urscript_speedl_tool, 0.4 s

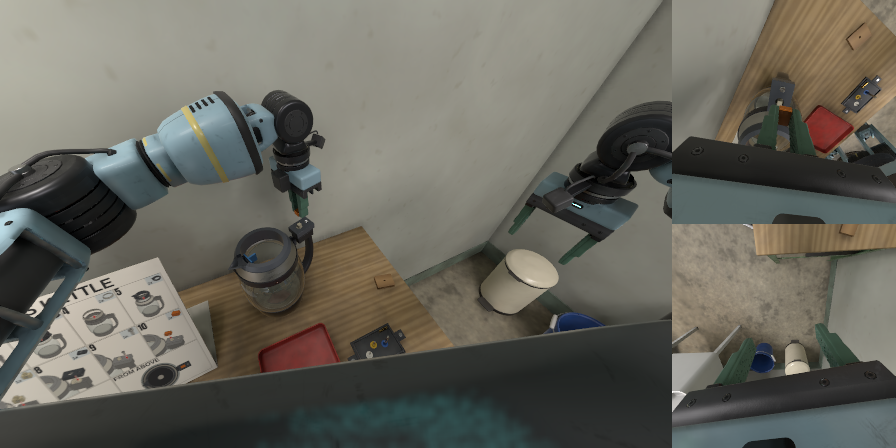R 389 342 284, 1 100 0, -59 1 81, 80. L -84 365 402, 0 100 -1, 69 -1 -72, 15. Base. Camera 642, 0 72 70, 100 0 0

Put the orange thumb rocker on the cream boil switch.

speedl(in_tool([0.000, 0.000, 0.000, 0.00, 0.00, 0.00]), a=5) # right
rq_move(70) # right
speedl(in_tool([0.002, 0.000, 0.006, 0.00, 0.00, 0.00]), a=5) # left
rq_move(255) # left
set_base([0.000, 0.000, 0.000])
